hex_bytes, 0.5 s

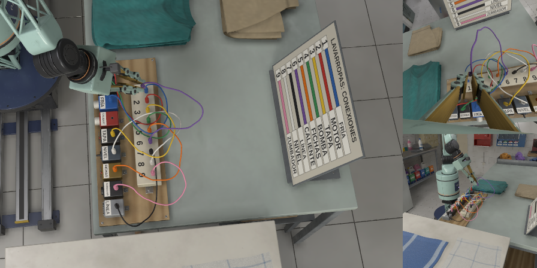R -137 1492 693, 50 84 20, -15 30 -94, 11. Base. Camera 1686, 4 94 34, 100 -4 0

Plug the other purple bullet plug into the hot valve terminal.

562A1E6196C17513B8FFF800800800
